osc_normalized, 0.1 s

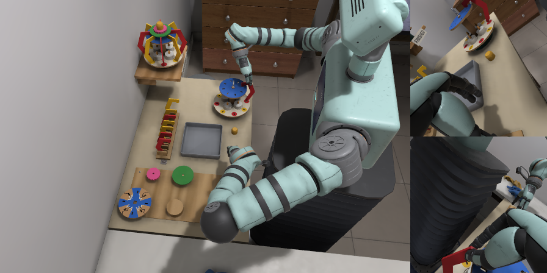R 304 -289 151, -26 -3 -96, -31 95 5, 0, tips 13 33 105, 14 45 106, 4 35 56. L 290 76 91, 0 0 -100, -50 87 0, 65, tips 13 0 105, 18 -78 106, 4 -78 105. Base. Camera 243 674 1082, 15 -56 -81, -97 -25 0

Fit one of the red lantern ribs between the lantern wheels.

[0.006, -0.006, -0.001, 0.020, 0.007, -0.002, 0.99, 0.000, 0.000, 0.000, 0.000, 0.000, 0.000, 0.000, 0.000, 0.000, 0.000, 0.000, 0.000, 0.000, 0.000, 0.000, -0.61, 0.000, 0.000, 0.000, 0.000, 0.000, 0.000, 0.000, 0.000, 0.000, 0.000, 0.000, 0.000]
